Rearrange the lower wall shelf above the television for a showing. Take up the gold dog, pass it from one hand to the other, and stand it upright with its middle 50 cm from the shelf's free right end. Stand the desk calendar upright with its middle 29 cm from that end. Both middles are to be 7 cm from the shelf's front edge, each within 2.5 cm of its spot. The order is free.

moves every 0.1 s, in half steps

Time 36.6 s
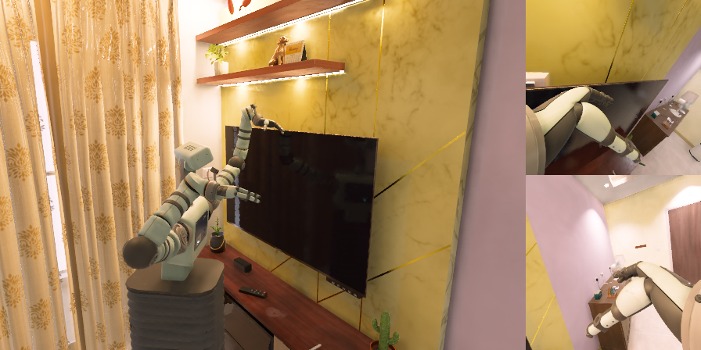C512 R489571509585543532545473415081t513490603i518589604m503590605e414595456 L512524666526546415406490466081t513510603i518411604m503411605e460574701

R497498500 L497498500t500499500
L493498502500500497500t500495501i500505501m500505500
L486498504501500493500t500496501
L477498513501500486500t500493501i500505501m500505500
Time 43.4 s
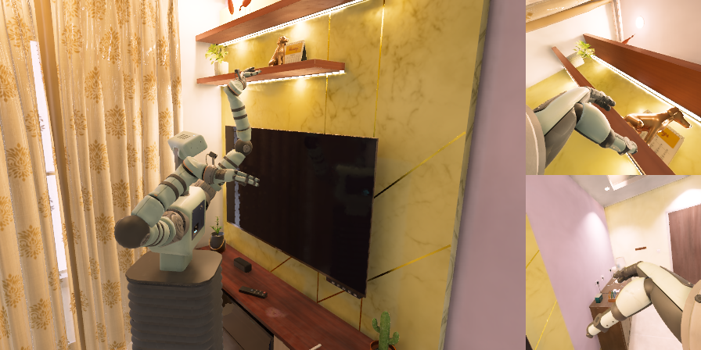C512 R488556509585543532546473415081t513490603i518589604m503590605e409581458 L488447680586459530542525413070t513502605i518420605m504420605e472545661

R499460502e489456501 L502460501e501464488
R500458503e489456501 L499458502e500462490
R499460502e489456501 L498460503e501464493
R496458502e489456501 L498460503e502464491
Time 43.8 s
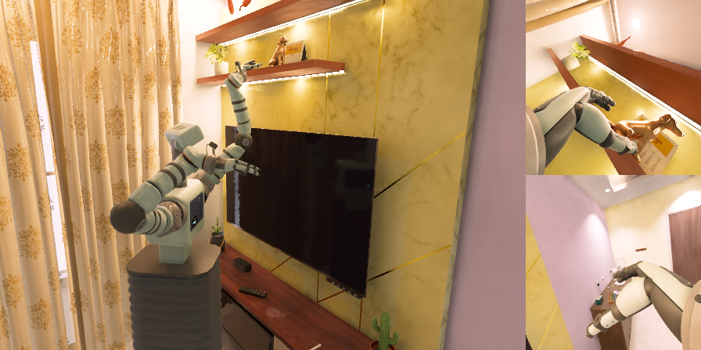C512 R488547508584543532546473415081t513490603i518589604m503590605e407570458 L489439679586459530542525413070t513502605i518420605m504420605e472536659

R498458503e490456503 L498458503e502462488
R499458502e492456501 L500458503e500462490
R499458502e492456501 L500460503e502464491
R499460502e494458501 L499462502e503464490
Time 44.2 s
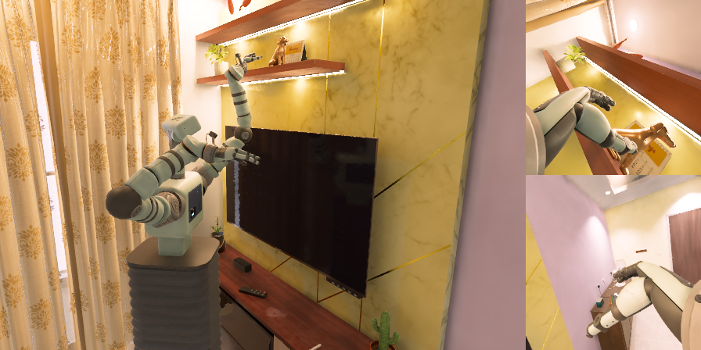C512 R488538508585543532545473415081t513490603i518589604m503590605e405560459 L489430680586459530542525413070t513502605i518420605m504420605e472528657

R499460502e494458501 L500460503e503464490
R499460502e494458501 L500460503e503464490
R499460502e496458502 L500460503e504464488
R500460503e497460500 L499462502e504464485
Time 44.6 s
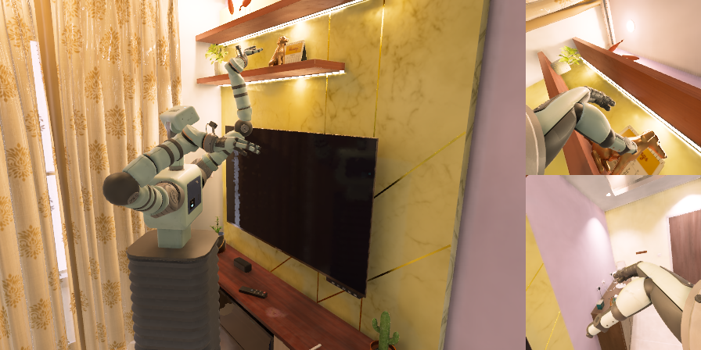C512 R489530508585543532546473415081t513490603i518589604m503590605e403551459 L489421679586459530542525413070t513502605i518420605m504420605e473520654

R500466503e501466498 L499468502e508470486
R498478503e504476495 L499478502e513480487
Le508490486
R499496502
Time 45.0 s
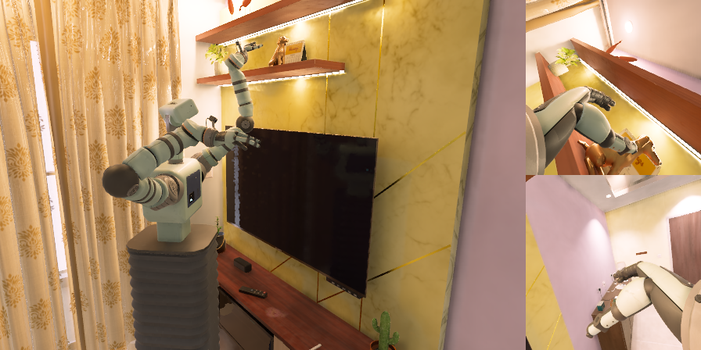C512 R489527508585543532546473415081t513490603i518589604m503590605e404545458 L490418679586459530542525413070t513502605i518420605m504420605e475515651

hold
hold
hold
L504496508499498502500
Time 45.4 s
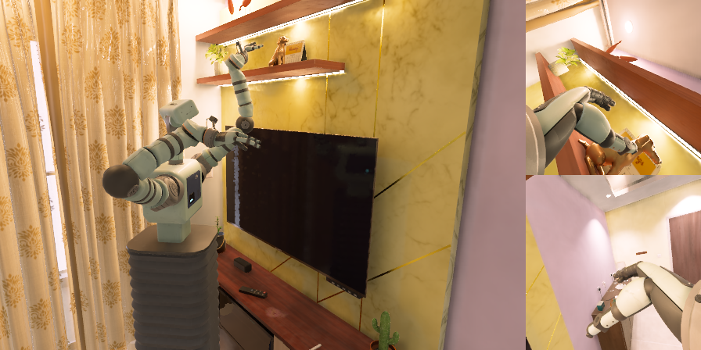C512 R489527508585543532546473415081t513490603i518589604m503590605e404545459 L490418679586459530542525413070t513502605i518420605m504420605e475515651

L517496514
L534496519500498503500
L547496524500496503500
L552498528499494502500
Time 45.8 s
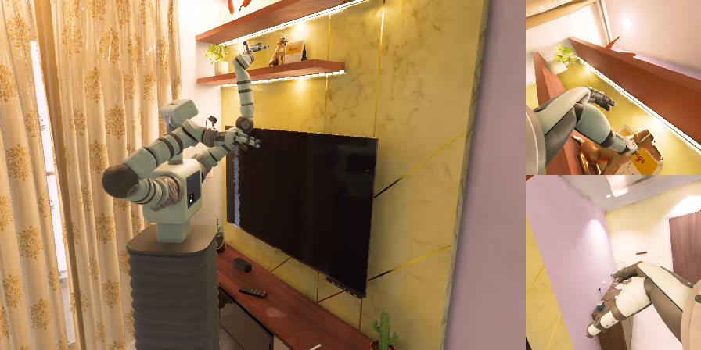C512 R489527508585543532546473415081t513490603i518589604m503590605e404545459 L499418683586461533544526414070t513502605i518420605m504420605e475515652

L549498528
L538498523500498500500
L522496515500498500500
L507496508
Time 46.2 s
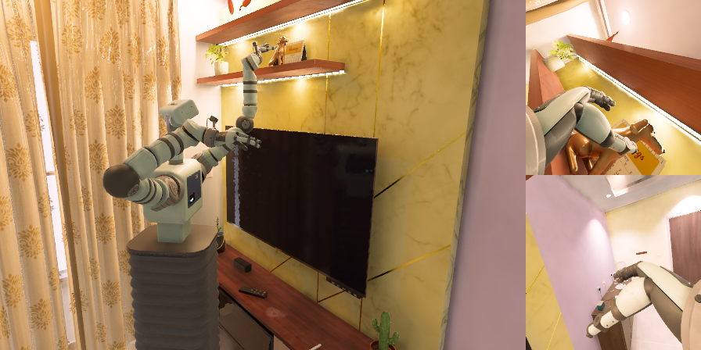C512 R489527509585543532546473415081t513490603i518589604m503590605e404545459 L507418687585461535546525415070t513502605i518420605m504420605e474515654

hold
hold
hold
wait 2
L495496503
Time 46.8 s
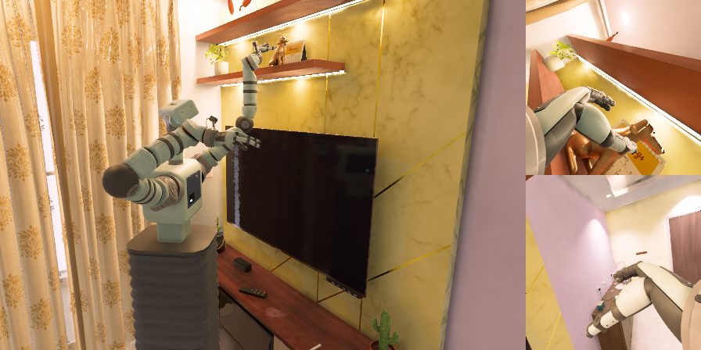C512 R489527508585543532546473415081t513490603i518589604m503590605e404545459 L507418687585461535546525415070t513502605i518420605m504420605e474515654

L493494505
L493494505
hold
hold
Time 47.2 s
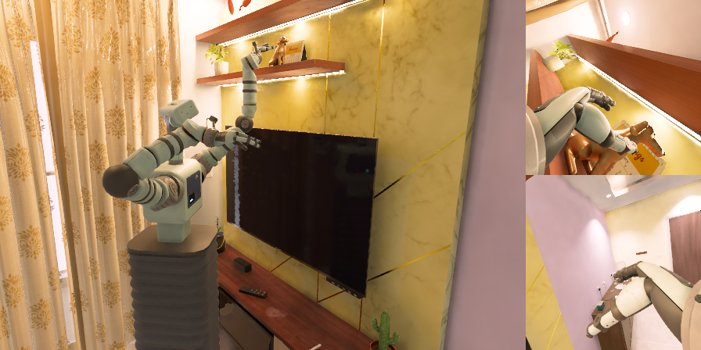C512 R489526508585543532546473415081t513490603i518589604m503590605e404545459 L506417688585461535546525415070t513502605i518420605m504420605e474515654

hold
L502498504
L508498506
L515498510
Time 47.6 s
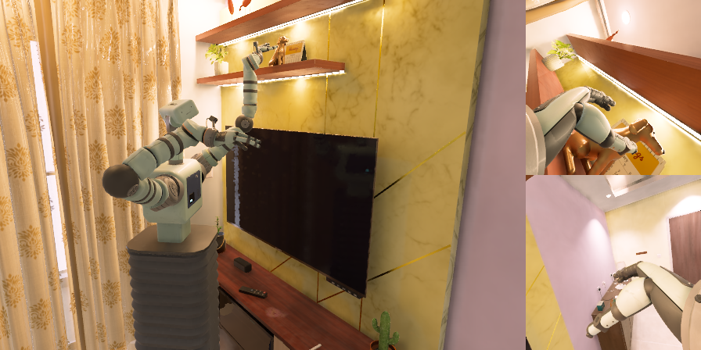C512 R489526508585543532546473415081t513490603i518589604m503590605e404545459 L508417688585461535546525415070t513502605i518420605m504420605e474515654

L523498513
L530500514
L533500516
L532500515
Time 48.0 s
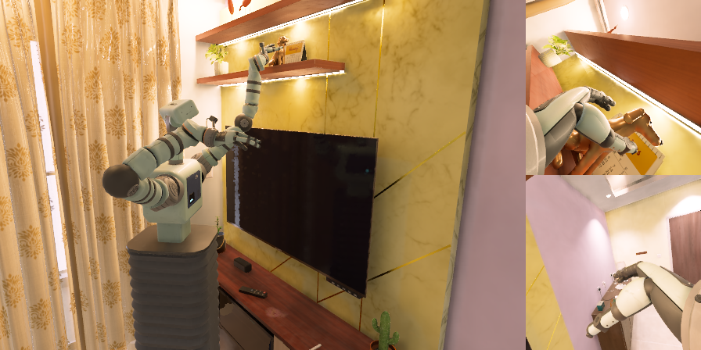C512 R489526508585543532546473415081t513490603i518589604m503590605e404545459 L516418691585461535546525415070t513502605i518420605m504420605e473514655

L526498513
L517498508
L508498506
hold
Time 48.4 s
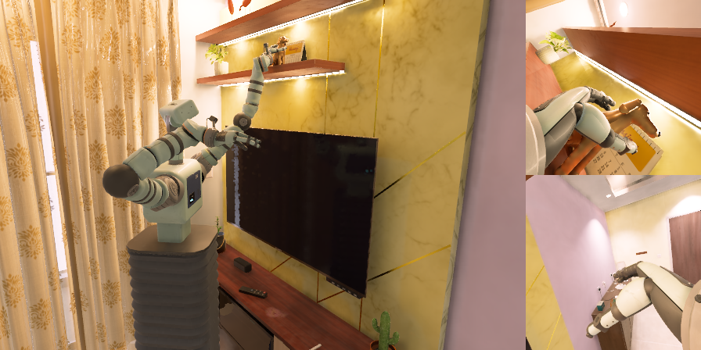C512 R489526508585543532546473415081t513490603i518589604m503590605e404545459 L520418692585461535546525415070t513502605i518420605m504420605e471512655

L498496503
hold
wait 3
Lt500496500i500504500m500505500
hold
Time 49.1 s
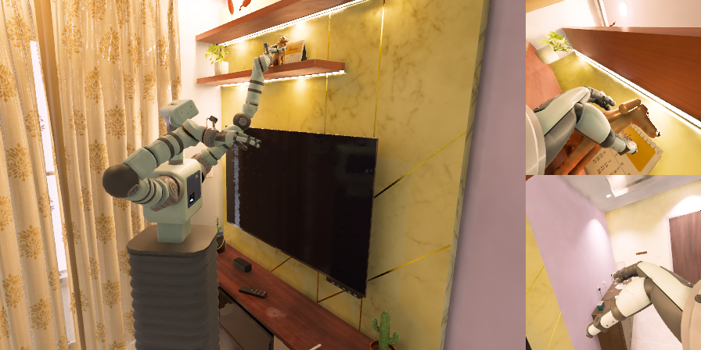C512 R489526508585543532546473415081t513490603i518589604m503590605e404545459 L520418692585461535546525415068t513501605i518420606m504421605e471512655

Lt500496500i500504500m500505500
Lt500496500i500504500m500505500
Li500504500m500505500
Lt500496500i500504500m500505500
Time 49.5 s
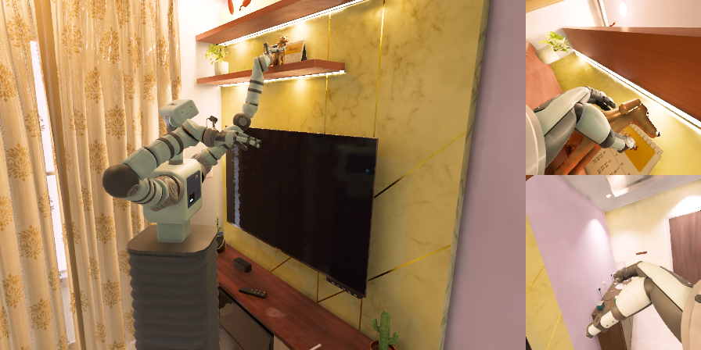C512 R489526508585543532546473415081t513490603i518589604m503590605e404545459 L520418692585461535546525415057t513496605i518426605m504427605e471512655

Li500504500m500505500
Lt500496500i500504500m500505500
Li500504500m500505500
Lt500496500i500505500m500505500
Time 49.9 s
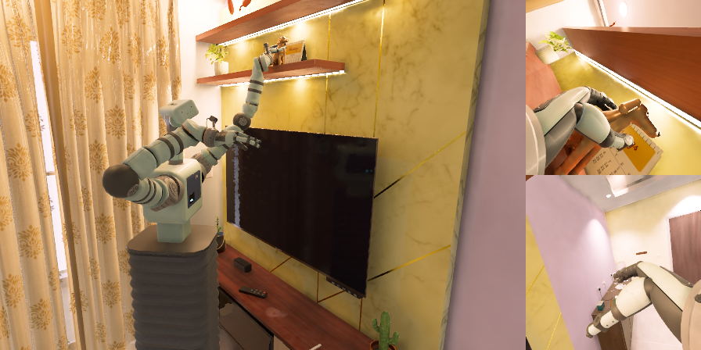C512 R489526508585543532546473415081t513490603i518589604m503590605e404545459 L520418692585461535546525415048t513492605i518431605m504433605e471512655

Lt500496500i500505500m500505500
Lt500496500i500505500m500499500
Lt500496500i500505500m500499500
Lt500496500i500505500m500498500
